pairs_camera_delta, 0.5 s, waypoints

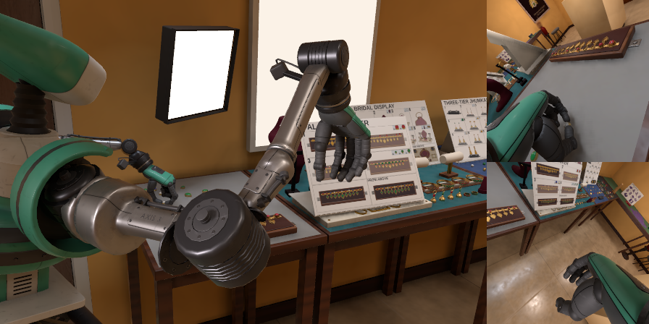R 157 21 792, -15 97 18, 69 -2 72, 36, tips 15 21 124, 21 72 125, 4 72 125, -12 73 122, -27 75 109. L -258 143 1419, 5 95 30, -99 0 16, 1, tips 18 -34 106, 19 -56 108, 7 -44 66, -10 -41 59, -21 -40 53. Base. Camera 600, 2 -95 -31

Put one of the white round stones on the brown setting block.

R: position x=+0 y=+0 z=+0 grip=-1 thumb thumb_x=+0 thumb_y=+0 thumb_z=+0 index index_x=+0 index_y=+1 index_z=+0 little little_x=+0 little_y=+0 little_z=+0 | L: position x=+95 y=+12 z=-96 rotation rx=+0.0 ry=-1.4 rz=-0.3 grip=-1 thumb thumb_x=+0 thumb_y=-4 thumb_z=-2 index index_x=+0 index_y=+4 index_z=-2 middle middle_x=+0 middle_y=-1 middle_z=-2 ring ring_x=-1 ring_y=-2 ring_z=-3 little little_x=+0 little_y=-1 little_z=-2 | base forward=+0 left=+0 turn_left=+0.0
